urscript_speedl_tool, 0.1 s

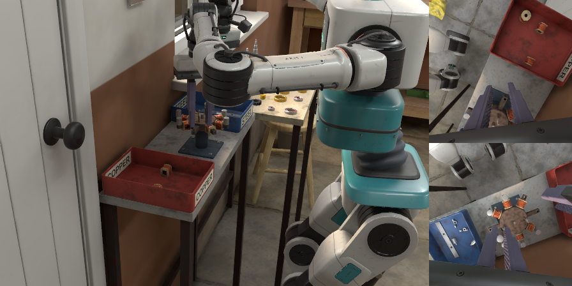R 8 454 1244, -6 100 1, -74 -4 -67, 14. L -19 488 1110, 0 100 -1, -96 -1 -28, 32. Base. Camera 619, 2 44 90, 100 -4 0

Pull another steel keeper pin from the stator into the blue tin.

speedl(in_tool([-0.188, -0.169, 0.038, -0.09, -0.15, -0.67]), a=5) # right
rq_move(255) # right
speedl(in_tool([-0.114, -0.153, 0.049, 0.04, -0.04, -0.63]), a=5) # left
rq_move(192) # left
set_base([0.000, 0.000, 0.00])
